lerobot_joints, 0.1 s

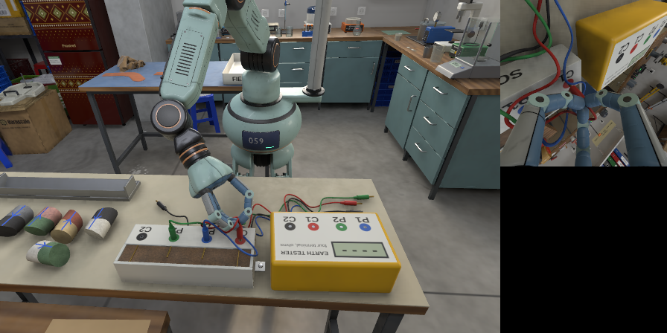R joints 17 41 88 74 47 -121, 647 -27 102, 50 55 -67, 43 51 74, 2, tips 0 -7 131, 8 4 134, -10 4 134. Torso joints 281. Base. Camera 1052 30 516, -83 -6 -56, -6 100 -3
{"j1.pos": 17.0, "j2.pos": 41.3, "j3.pos": 88.3, "j4.pos": 73.6, "j5.pos": 46.6, "j6.pos": -121.3, "grip.pos": 1, "thumb_x.pos": 0.0, "thumb_y.pos": -6.6, "thumb_z.pos": 130.7, "index_x.pos": 8.1, "index_y.pos": 4.4, "index_z.pos": 134.1, "middle_x.pos": -10.1, "middle_y.pos": 4.5, "middle_z.pos": 133.5, "t1.pos": 281.0, "forward.pos": 0.0, "left.pos": 0.0, "turn_left.pos": 0.0}

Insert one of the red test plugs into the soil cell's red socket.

{"j1.pos": 16.8, "j2.pos": 42.0, "j3.pos": 88.1, "j4.pos": 74.0, "j5.pos": 46.4, "j6.pos": -121.7, "grip.pos": 0, "thumb_x.pos": 0.0, "thumb_y.pos": -5.8, "thumb_z.pos": 130.6, "index_x.pos": 2.0, "index_y.pos": 1.0, "index_z.pos": 129.7, "middle_x.pos": -3.9, "middle_y.pos": 1.8, "middle_z.pos": 129.7, "t1.pos": 280.8, "forward.pos": 0.0, "left.pos": 0.1, "turn_left.pos": 0.0}
